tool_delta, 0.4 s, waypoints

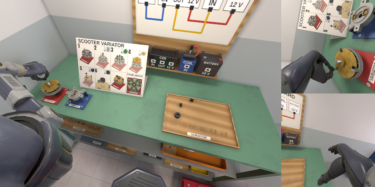R 484 292 89, 0 87 49, 69 -36 63, 96, tips 15 -12 123, 21 106 124, 4 106 125, -13 107 122, -28 104 102. L -559 507 520, -34 87 37, -70 3 -72, 7, tips 14 -29 124, 16 -57 126, 7 -45 62, -10 -43 55, -22 -42 50. Base. Head 18 52. Camera 1422, 0 78 62, 100 0 0

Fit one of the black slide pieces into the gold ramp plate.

R500500500500500500500 L506500511500500500493t502485496i502515495m500500500r500500500l501501501 B500500500 E500500
